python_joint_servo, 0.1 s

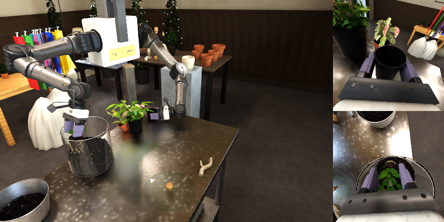R joints 102 79 -122 105 63 -79 -66, 440 -564 213, 6 -42 -91, -99 -15 0, 49. L joints 49 13 -90 59 -36 85 -117, 372 -35 52, -77 -63 -9, -63 78 0, 60. Torso joints 519. Base. Camera 1258 -876 711, -60 65 -47, 75 67 -2
right.servo_j([1.784, 1.373, -2.128, 1.826, 1.099, -1.382, -1.156])
right.gripper.move(0.049)
left.servo_j([0.847, 0.222, -1.564, 1.028, -0.626, 1.483, -2.034])
left.gripper.move(0.060)
torso.move(0.519)
base.move(0.000, 0.000, 0.000)

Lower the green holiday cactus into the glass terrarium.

right.servo_j([1.714, 1.340, -2.156, 1.792, 1.070, -1.296, -1.110])
right.gripper.move(0.047)
left.gripper.move(0.058)
